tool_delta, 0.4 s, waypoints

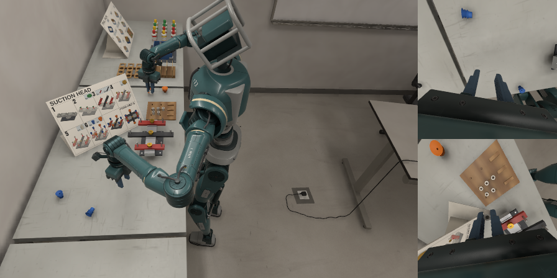R -260 927 1247, -1 100 0, 94 1 -35, 15. L -277 930 635, 0 100 0, 37 0 93, 34. Base. Camera 1970, 5 72 69, 100 -7 0

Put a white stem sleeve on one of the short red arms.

R365513544500501526496 L500500500500500500500 B500500500
